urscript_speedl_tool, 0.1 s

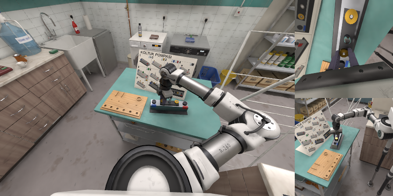R 102 499 416, 0 100 0, 32 0 -95, 26. Camera 1461, 0 75 66, 100 0 0

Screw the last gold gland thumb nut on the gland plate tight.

speedl(in_tool([0.000, 0.000, 0.000, 0.00, 0.00, 0.00]), a=5)
rq_move(167)
